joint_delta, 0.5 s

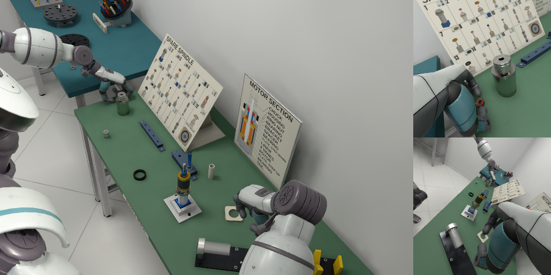R joints 75 55 -27 107 101 -93 -46, 639 -286 218, 0 1 -100, 4 100 1, 12, tips 24 35 133, 26 81 135, 9 55 93. L joints 75 88 -71 91 121 -31 -28, 625 600 -1, -3 -24 -97, -98 22 -2, 16, tips 25 -33 133, 26 -84 135, 9 -55 93. Torso joints 390. Base. Camera 162 -707 1143, 42 57 -70, 84 -54 7

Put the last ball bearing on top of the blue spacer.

R500500500500500500500501t500499499i500500500m500500500 L501501502501498498503494t499496500i501505500m500500499 B500500500
